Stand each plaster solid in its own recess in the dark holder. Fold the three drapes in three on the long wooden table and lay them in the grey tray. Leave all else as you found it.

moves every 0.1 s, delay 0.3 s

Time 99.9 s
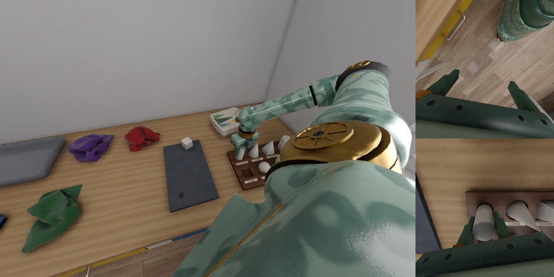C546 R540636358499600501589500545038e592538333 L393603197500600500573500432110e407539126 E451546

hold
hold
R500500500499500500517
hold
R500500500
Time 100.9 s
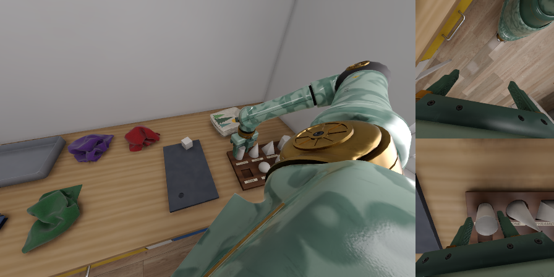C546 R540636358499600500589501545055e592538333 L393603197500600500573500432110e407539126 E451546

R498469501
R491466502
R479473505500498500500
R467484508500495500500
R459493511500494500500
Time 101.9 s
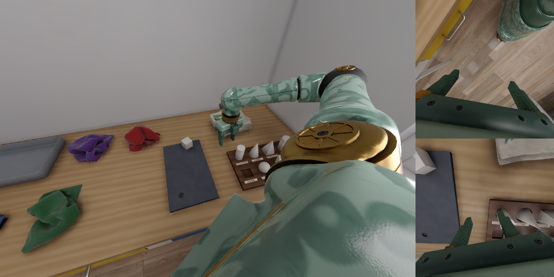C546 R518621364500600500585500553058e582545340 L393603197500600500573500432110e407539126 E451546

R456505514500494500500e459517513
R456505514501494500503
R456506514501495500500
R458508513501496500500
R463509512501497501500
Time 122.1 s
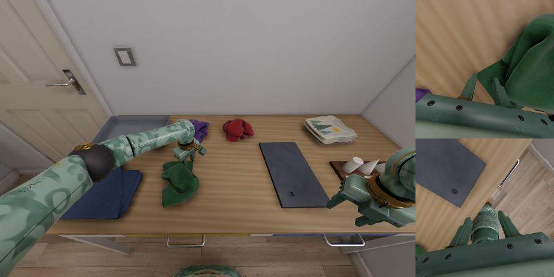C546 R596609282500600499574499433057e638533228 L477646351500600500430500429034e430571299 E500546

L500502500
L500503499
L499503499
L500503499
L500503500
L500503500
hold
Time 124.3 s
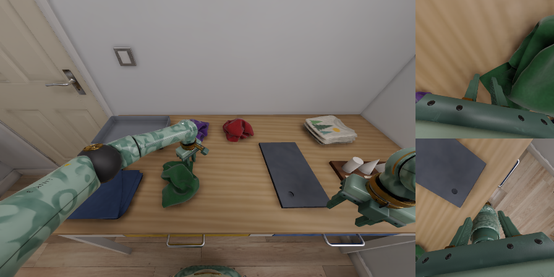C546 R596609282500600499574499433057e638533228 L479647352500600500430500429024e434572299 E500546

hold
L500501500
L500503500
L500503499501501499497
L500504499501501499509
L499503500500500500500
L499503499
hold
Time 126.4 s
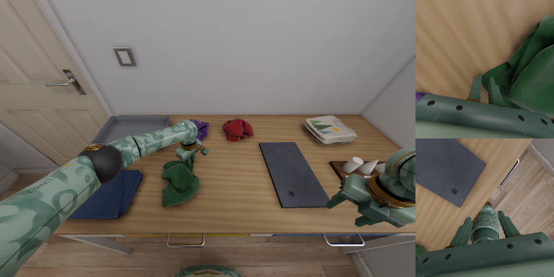C546 R596609282500600500574499433057e638533228 L480648353500600500429500429015e435572300 E500546

L500503500
L500503500
hold
L500503499500500499497
L500502499500500499506
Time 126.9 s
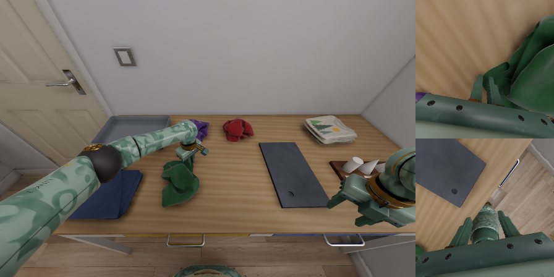C546 R596609282500600500574499433057e638533228 L480648353500600500429500429011e435572300 E500546

L500503499500500500500
hold
L499503499500500500497
hold
L499503500500500500507
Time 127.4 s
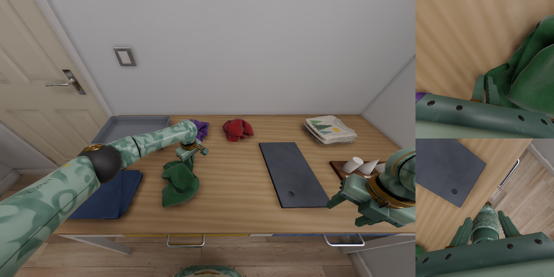C546 R596609282500600499574499433057e638533228 L480648353500600500429500429007e434572299 E500546

hold
hold
L500503499
L500503499500500500495
hold
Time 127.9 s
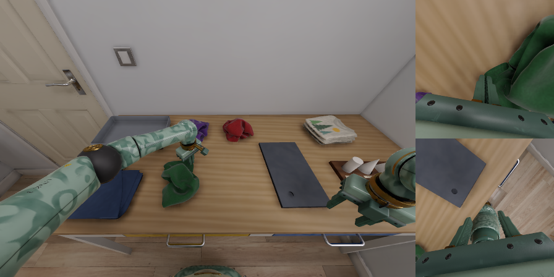C546 R596609282500600499574499433057e638533228 L480648353500600500429501429004e434572299 E500546

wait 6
L500498500
L501495499
L502490499
L503485499
L503483500
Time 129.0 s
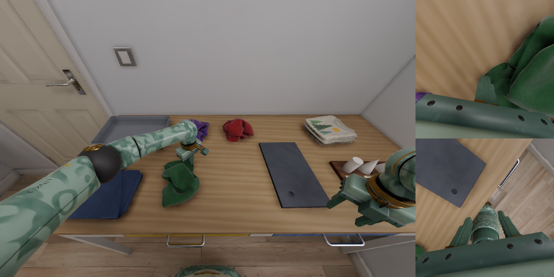C546 R596609282500600499574499433057e638533228 L480647353500600500429501429000e434572299 E500546

L503483500
L502485500
L502487500
L501491500
L501493499
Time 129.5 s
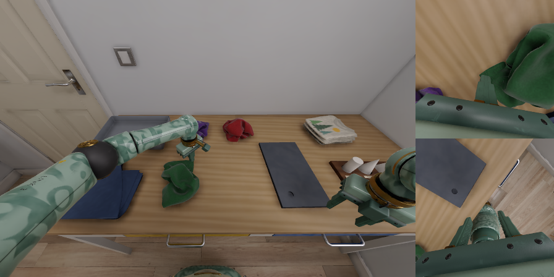C546 R596609282500600499574499433057e638533228 L481640352501600500429501429000e432569301 E500546

L501496499
hold
hold
L499501500500504500510
L497501500500508500500
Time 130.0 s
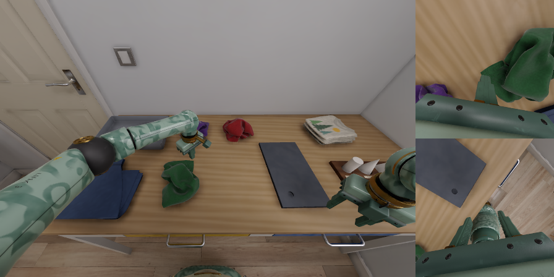C546 R596609282500600499574499433057e638533228 L482636352501600500429501429000e432567301 E500546

L496502500500511500500
L495502501500515500507
L494503501500517500500
L494503501500517500506
L494503501500516500500
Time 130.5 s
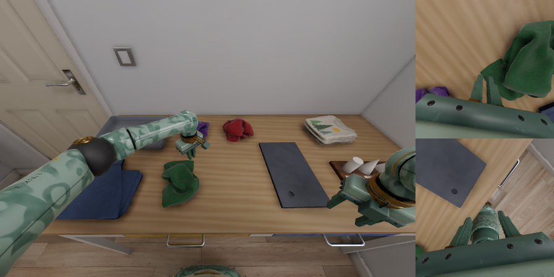C546 R596609282500600499574499433057e638533228 L481637353500600500421501439017e431568301 E500546

L494502501500516500507
L494502501500517500500
L494502501500517500507
L494503501500517500500
L494503500500516500506
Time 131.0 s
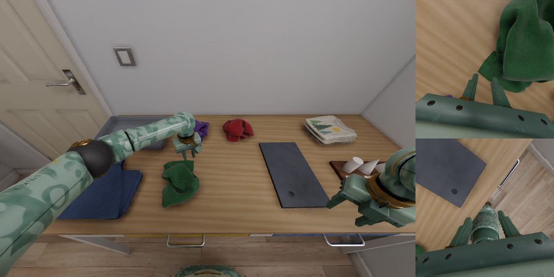C546 R596609282500600499574499433057e638533228 L478638353500600500406500466030e430569300 E500546

L494504500500516500500
L495505500500515500500
L497510500500509500500
L499515500
L500515500
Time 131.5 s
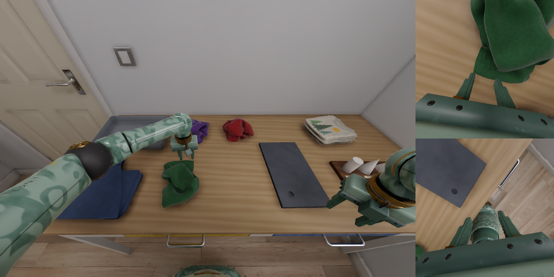C546 R596609282500600499574499433057e638533228 L475640354500600500400500495043e428571299 E500546

L500511500
L500505500
hold
hold
hold
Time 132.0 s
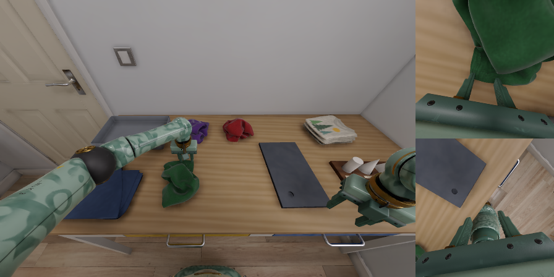C546 R596609282500600499574499433057e638533228 L474647354500600500400500500043e431573298 E500546

hold
L500500500
L500502500
L500503499
L500503499
L500502500
L500503500
hold
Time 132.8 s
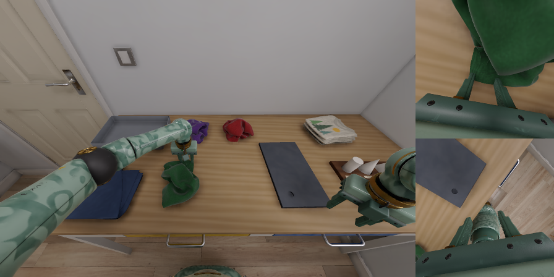C546 R596609282500600499574499433057e638533228 L474648354500600500400500500043e431574298 E500546

hold
L500503500500500500492
hold
hold
L499503499
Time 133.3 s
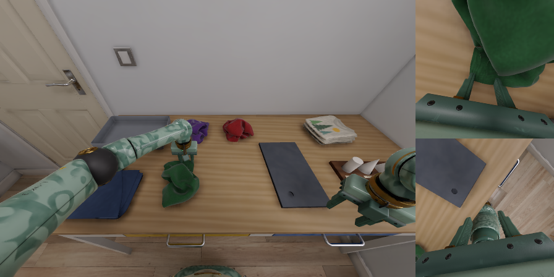C546 R596609282500600499574499433057e638533228 L474648354500600500400500501037e432574299 E500546

L499503499500500501496
hold
hold
hold
L499503499500500500493
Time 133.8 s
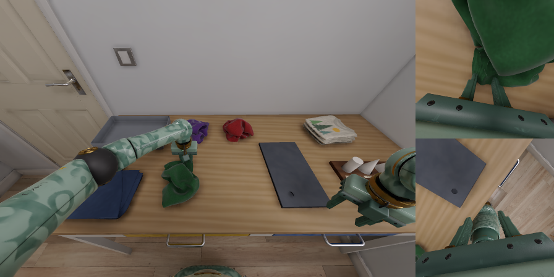C546 R596609282500600499574499433057e638533228 L474648354500600500400500501032e432574299 E500546

hold
hold
hold
L499503500499500500495
hold
hold
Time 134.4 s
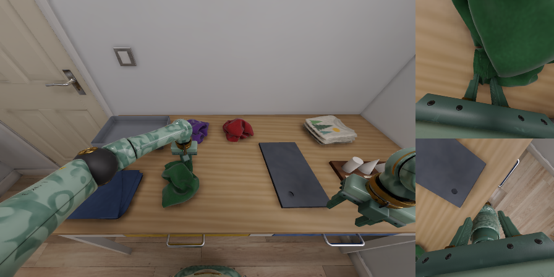C546 R596609282500600499574499433057e638533228 L474648354500600500400500501025e431574298 E500546

hold
L499503499500500501494
L499502499
hold
L499503499
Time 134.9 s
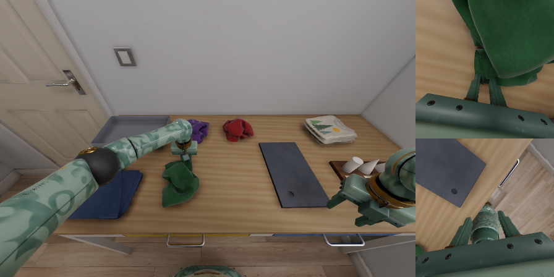C546 R596609282500600500574499433057e638533228 L474648354500600499400500501015e432574299 E500546

L499503499500500500495
hold
hold
hold
L499503499500499500496
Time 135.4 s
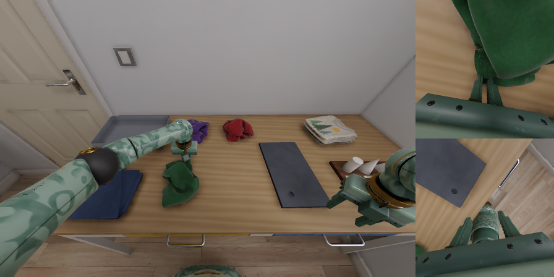C546 R596609282500600499574499433057e638533228 L474648354500600500400500501011e432574299 E500546

hold
L499503499500500500503
hold
L499503499500500500495
hold
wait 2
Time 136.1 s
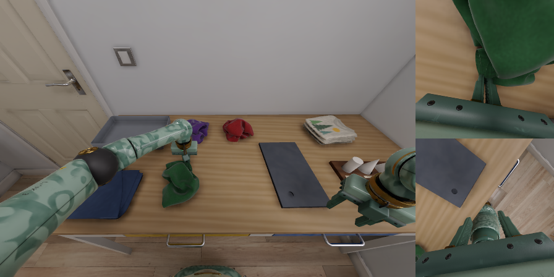C546 R596609282500600499574499433057e638533228 L474648354500600500400500501006e432574298 E500546

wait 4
L501494500
L503486499
L505474498
L506466496
L507462494
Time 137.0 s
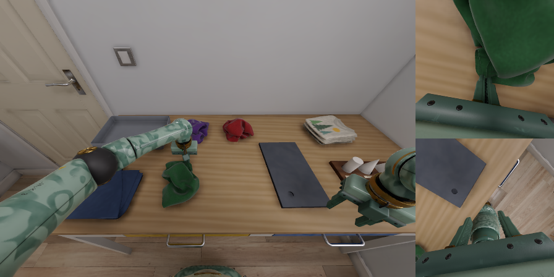C546 R596609282500600499574499433057e638533228 L475645354500600500400500501003e431573299 E500546

L508462492
L507462489
L507462487
L507463487
L507463487
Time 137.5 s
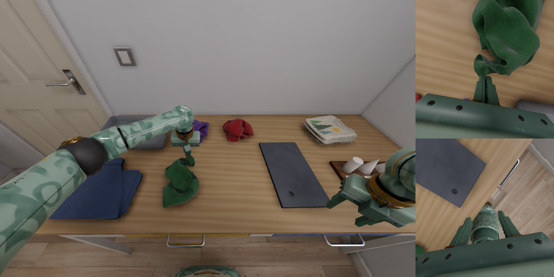C546 R596609282500600499574499433057e638533228 L479626350500600500400500501003e425565301 E500546

L507463487
L507463487
L507462487
L506462488
L504462489
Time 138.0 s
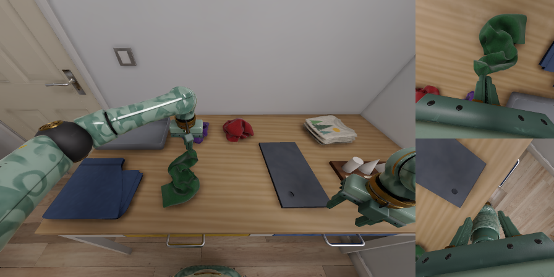C546 R596609282500600499574499433057e638533228 L483607344500600500400500501003e422555303 E500546

L503462490
L503461491
L503461492
L502461492
L502461492
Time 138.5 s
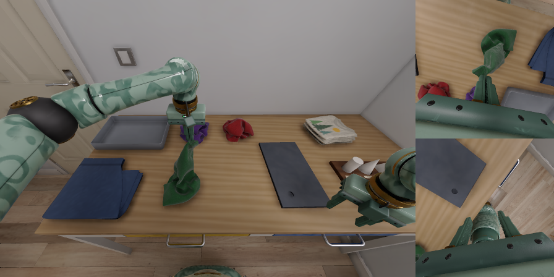C546 R596609282500600499574499433057e638533228 L485586338500600500400500501003e421541305 E500546

L502460492
L502460493
L502461493
L502462492500499501500
L502466493
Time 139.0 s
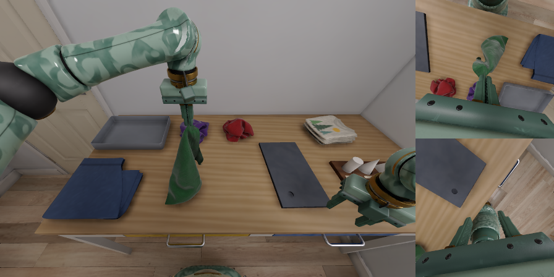C546 R596609282500600499574499433057e638533228 L486566334501600500400501501003e421525304 E500546

L501471494
L501478496
L500484497
L500492498
L500497499
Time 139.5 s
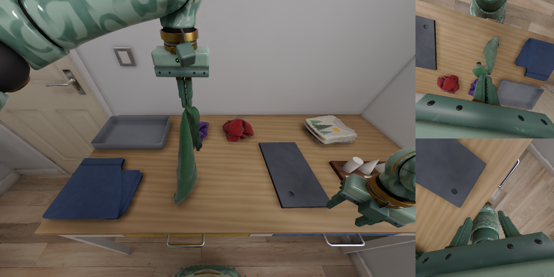C546 R596609282500600499574499433057e638533228 L487549331500600500400500500003e423513301 E500546

hold
hold
hold
hold
hold
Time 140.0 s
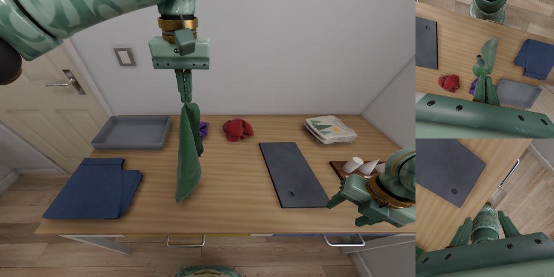C546 R596609282500600499574499433057e638533228 L487547330500600500400500500003e424511300 E500546

hold
hold
hold
hold
hold
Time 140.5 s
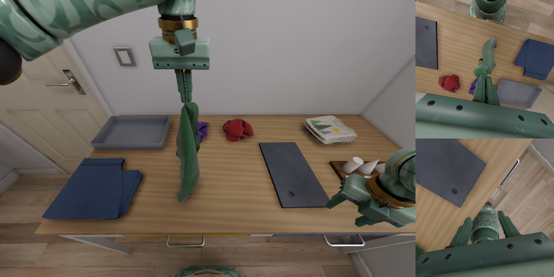C546 R596609282500600499574499433057e638533228 L487547331500600500400500500003e424511300 E500546

hold
hold
hold
hold
hold
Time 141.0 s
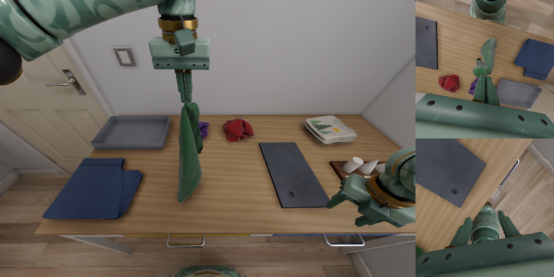C546 R596609282500600499574499433057e638533228 L487547331500600500400500500003e424511300 E500546

hold
hold
hold
hold
hold
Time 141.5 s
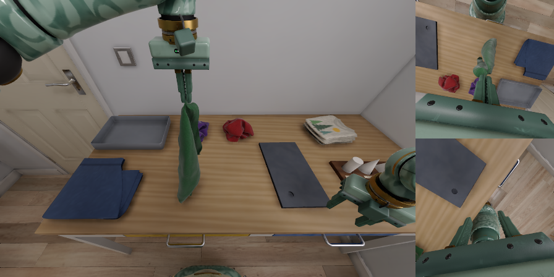C546 R596609282500600499574499433057e638533228 L487547331500600500400500500003e424511300 E500546

hold
hold
hold
hold
hold
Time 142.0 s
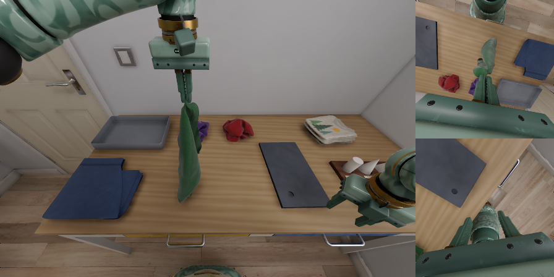C546 R596609282500600499574499433057e638533228 L487547331500600500400500500003e424511300 E500546

hold
hold
hold
hold
hold
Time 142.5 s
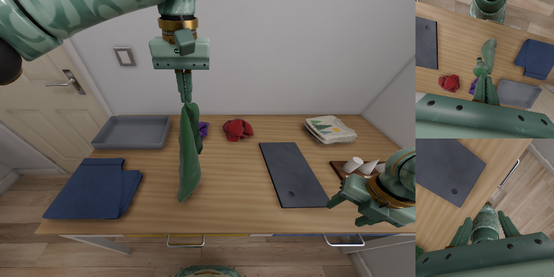C546 R596609282500600499574499433057e638533228 L487547331500600500400500500003e424511300 E500546

hold
hold
hold
hold
hold
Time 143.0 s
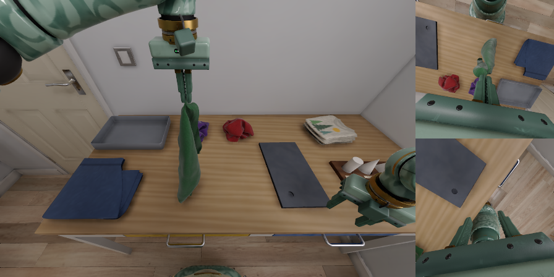C546 R596609282500600499574499433057e638533228 L487547331500600500400500500003e424511300 E500546

hold
hold
hold
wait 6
R498499503500496500500
R496498507501492500500
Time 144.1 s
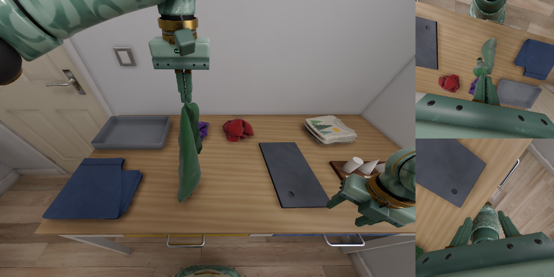C546 R596609282500600499574499433057e638533228 L487547331500600500400500500003e424511300 E500546

R494497512502487500500
R492497515502483500500
R491497516502481499500
R491496516502481499500
R491496516502482500500
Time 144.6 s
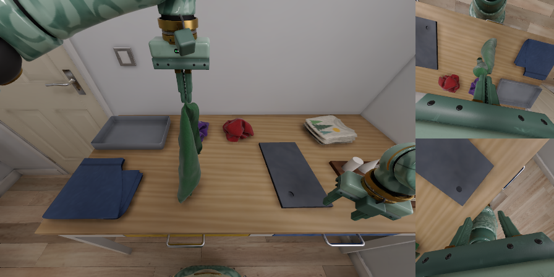C546 R593608286500600501585500447057e638537232 L487547331500600500400500500003e424511300 E500546

R491497516502482500500
R491497517503482500500
R491496517503481500503
R491496516502481500500
R491496516502482499500
